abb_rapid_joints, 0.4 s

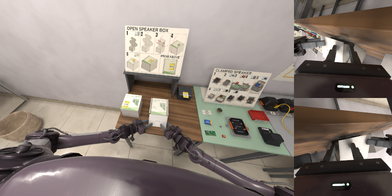R joints 9 46 -69 98 16 -9 51, 440 -70 37, 69 53 -48, -50 84 21, 46. L joints 20 47 -81 93 15 2 60, 439 48 35, 60 -68 -42, 62 73 -30, 36. Torso joints 861. Base. Head 10 52. Camera 128 13 745, 61 10 -79, 17 -99 0
T_ROB_R: MoveAbsJ [9.3,46.3,-68.7,98.3,16.3,-9.2,51.3], vmax, fine, tool0;
T_ROB_R: g_MoveTo 46.2;
T_ROB_L: MoveAbsJ [20.4,46.7,-80.6,93.1,15.3,1.9,59.6], vmax, fine, tool0;
T_ROB_L: g_MoveTo 36.5;
Set_torso [860.7];
Set_base [0.0,0.0,0.0];
Set_head [9.5,52.0];

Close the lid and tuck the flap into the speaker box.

T_ROB_R: MoveAbsJ [9.7,45.7,-68.6,97.5,15.8,-9.0,51.6], vmax, fine, tool0;
T_ROB_R: g_MoveTo 46.1;
T_ROB_L: MoveAbsJ [20.7,46.2,-80.4,92.1,14.8,2.3,59.9], vmax, fine, tool0;
T_ROB_L: g_MoveTo 36.4;
